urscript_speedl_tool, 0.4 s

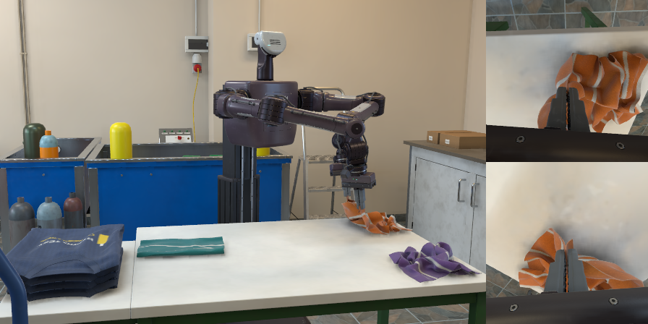R 425 444 1797, 15 99 7, -81 8 58, 2. L 411 438 1972, 8 97 -23, 100 -7 7, 2. Base. Camera 1349, 0 16 99, 100 0 0

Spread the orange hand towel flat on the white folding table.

speedl(in_tool([0.051, -0.015, -0.162, 0.27, 0.06, -0.03]), a=5) # right
rq_move(255) # right
speedl(in_tool([-0.043, 0.030, -0.150, -0.22, 0.04, 0.36]), a=5) # left
rq_move(255) # left
set_base([0.000, 0.000, 0.000])
